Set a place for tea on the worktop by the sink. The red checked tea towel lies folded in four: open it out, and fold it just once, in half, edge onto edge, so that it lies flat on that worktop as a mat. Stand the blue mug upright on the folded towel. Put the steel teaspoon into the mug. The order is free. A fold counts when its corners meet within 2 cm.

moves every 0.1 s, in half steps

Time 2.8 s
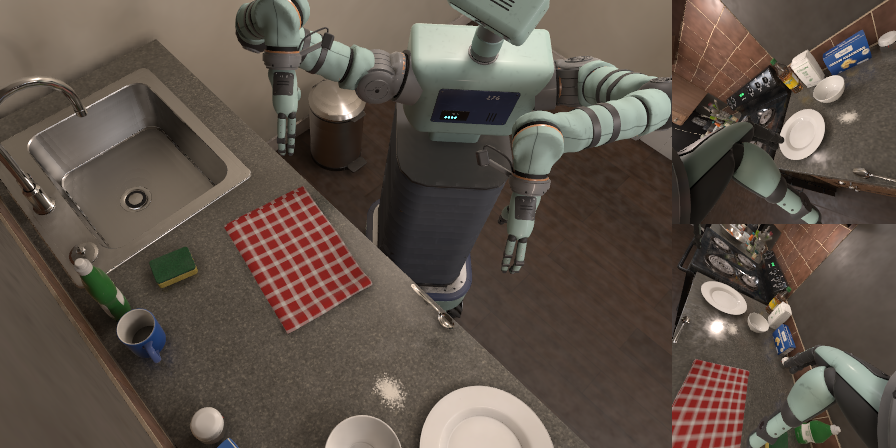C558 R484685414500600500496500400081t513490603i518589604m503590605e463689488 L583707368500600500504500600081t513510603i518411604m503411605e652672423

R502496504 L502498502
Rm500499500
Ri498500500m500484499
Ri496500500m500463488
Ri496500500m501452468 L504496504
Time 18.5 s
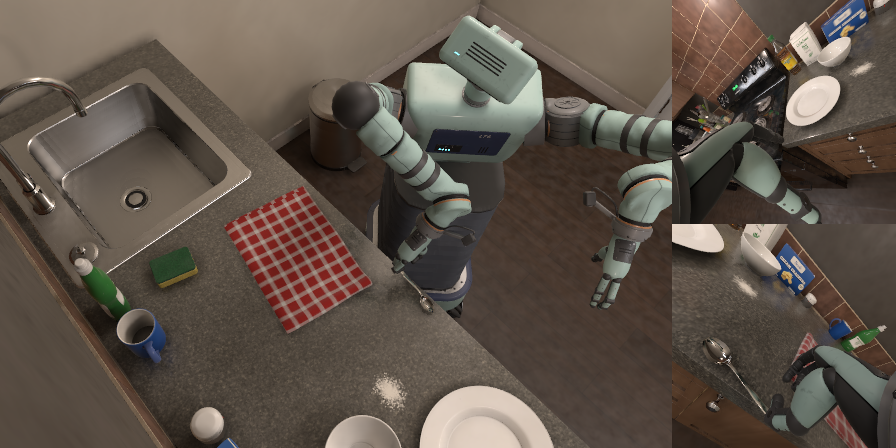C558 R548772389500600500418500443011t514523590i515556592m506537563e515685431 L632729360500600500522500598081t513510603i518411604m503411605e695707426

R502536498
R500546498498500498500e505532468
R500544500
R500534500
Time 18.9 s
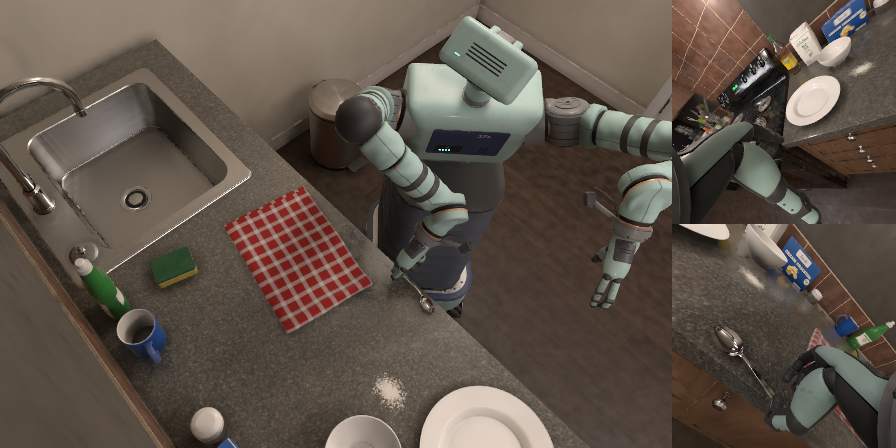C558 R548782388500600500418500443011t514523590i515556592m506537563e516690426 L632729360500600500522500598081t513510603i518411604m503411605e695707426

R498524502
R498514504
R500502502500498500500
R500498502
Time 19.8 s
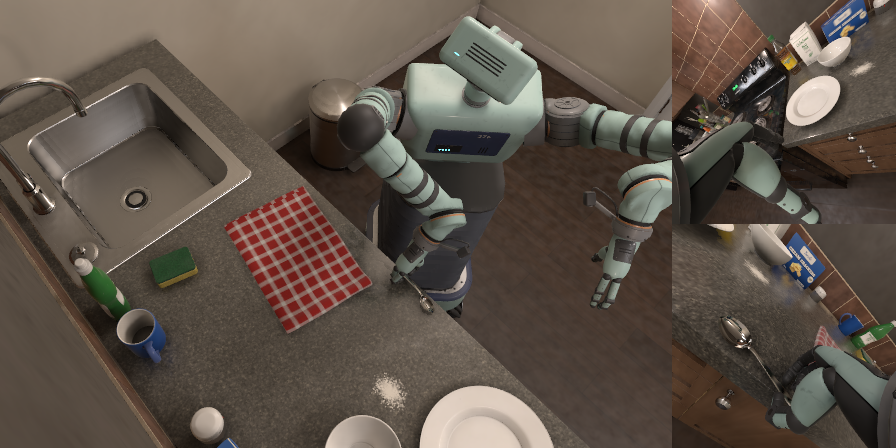C558 R549786388500600500418500443006t514526590i515553591m506537563e517692424 L632729360500600500522500598081t513510603i518411604m503411605e695707426

Ri500495500
Ri500495500
Rt500501500i500495500
Rt500502500i500495500
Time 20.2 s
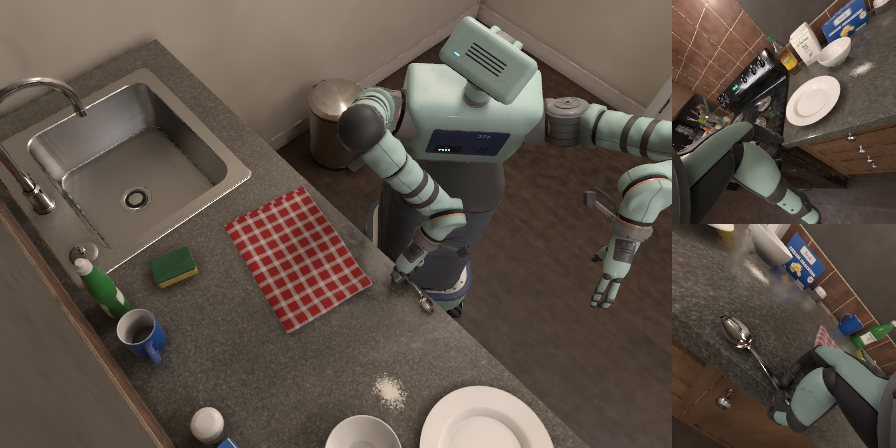C558 R549786388500600500418500443001t514528590i515547592m506537563e517692424 L632729360500600500522500598081t513510603i518411604m503411605e695707426

Rt500503500i500495500
Rt500500499i500499500
R498500502t501503498i501498498m500500498
Rm500500497
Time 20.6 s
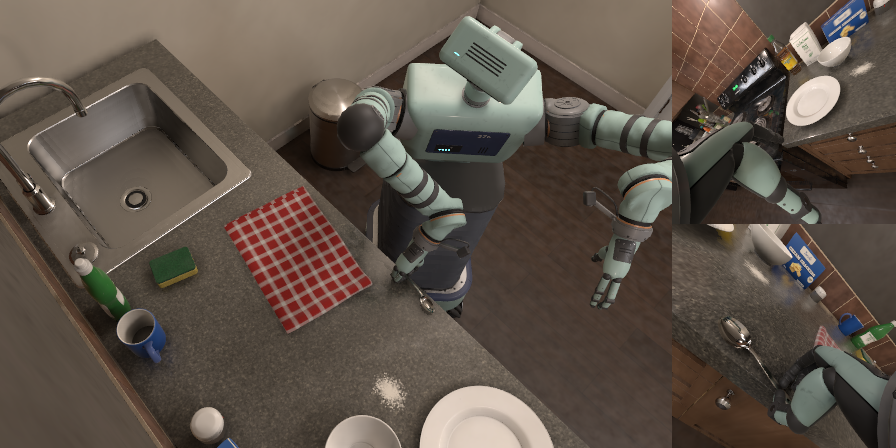C558 R548786388500600500418500443000t514529590i516545592m506537563e517692424 L632729360500600500522500598081t513510603i518411604m503411605e695707426

Rt501505498i501496498
R500500502m500500497
Rt500504499m500500497
hold
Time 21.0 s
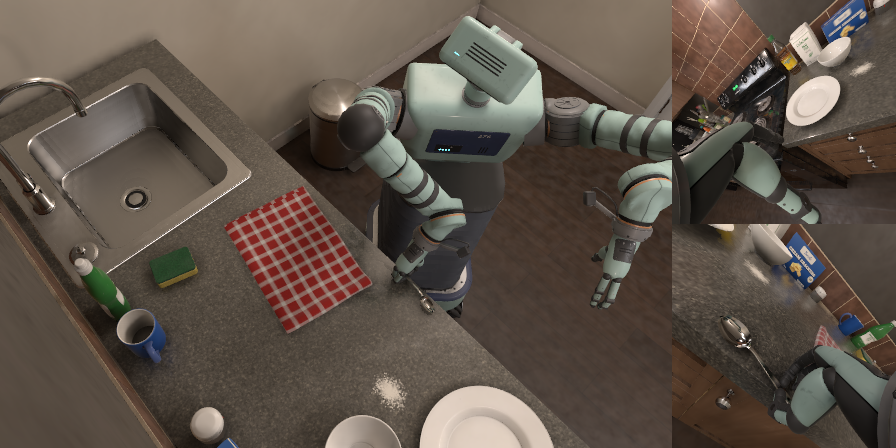C558 R549786388500600500418500443000t515529590i516545591m506537559e517692423 L632729361500600500522500598081t513510603i518411604m503411605e695707426

hold
hold
R498494500502498504500
R496488498504494508500
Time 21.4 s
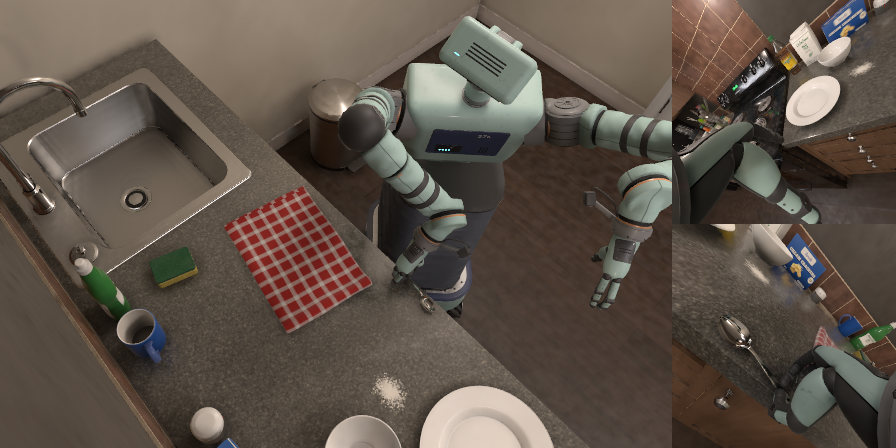C558 R548785388498600501419499442000t515529590i516545591m506537557e518692423 L632729360500600500522500598081t513510603i518411604m503411605e695707426

R494482494506492514500
R492478492509488518500
R492476490511486522500
R492474488513484524500
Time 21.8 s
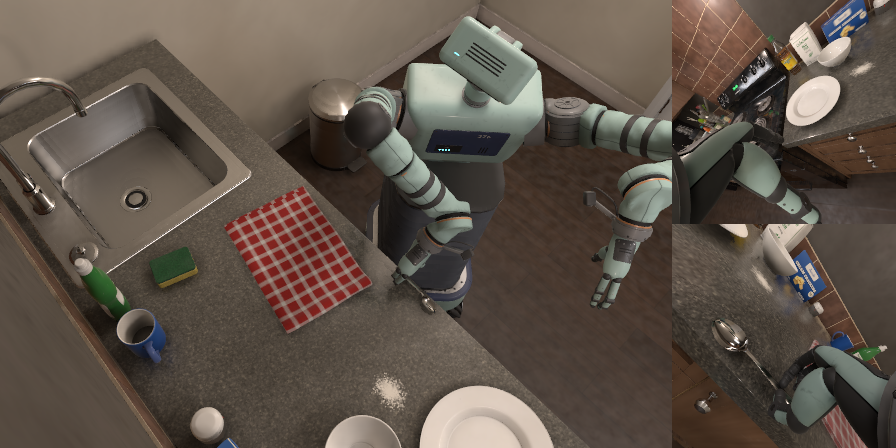C558 R546781386483598508425493434000t514529590i516545591m506537557e520690424 L632729360500600500522500598081t513510603i518411604m503411605e695707426

R494474486513484526500
R494474486511482526500
R496472486511482526500
R498472486513484526500
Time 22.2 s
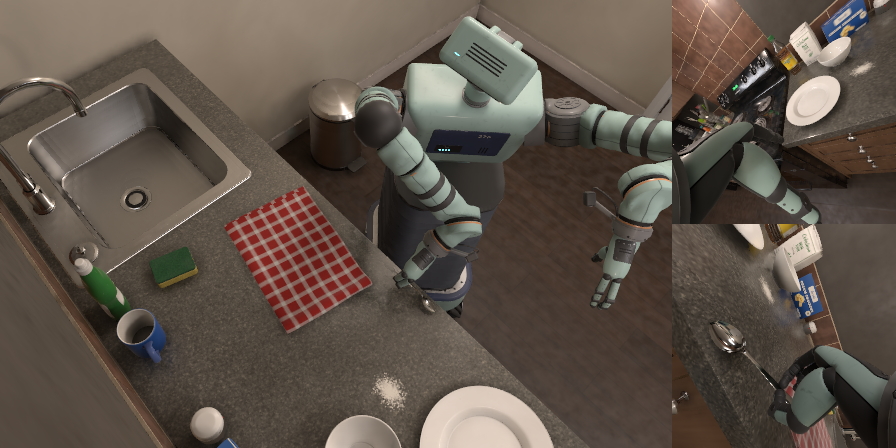C558 R545776382466593513435486425000t514529591i516544591m506537557e525690424 L632729360500600500522500598081t513510603i518411604m503411605e695707426

R498474484513484526500
R498474484513482526500
R500474484513482526500
R502474486511484526500
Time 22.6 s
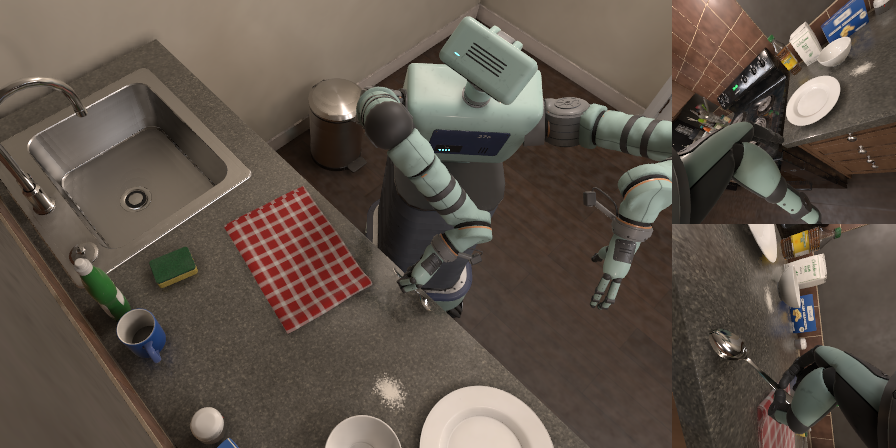C558 R544769378444581516451483415000t514529591i516544591m506537557e530690423 L632729360500600500522500598081t513510603i518411604m503411605e695707426

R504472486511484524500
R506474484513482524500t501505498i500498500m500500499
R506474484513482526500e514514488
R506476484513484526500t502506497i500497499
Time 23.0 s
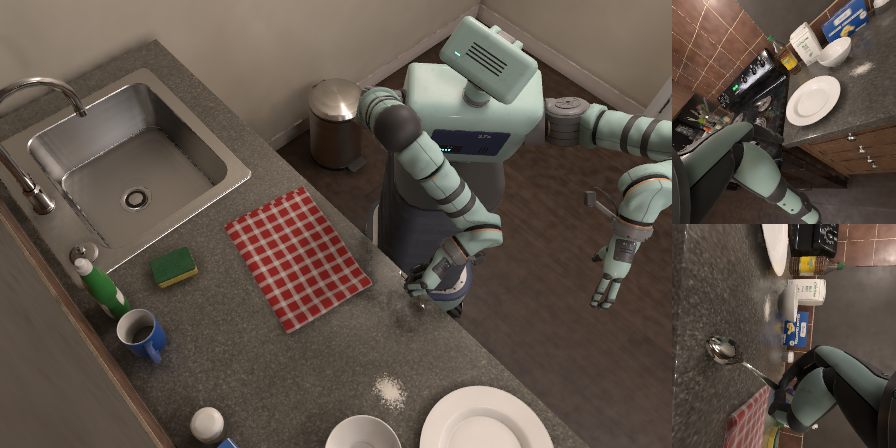C558 R545764375429569516464484408000t514530591i516544591m506537557e535691423 L632729360500600500522500598081t513510603i518411604m503411605e695707426

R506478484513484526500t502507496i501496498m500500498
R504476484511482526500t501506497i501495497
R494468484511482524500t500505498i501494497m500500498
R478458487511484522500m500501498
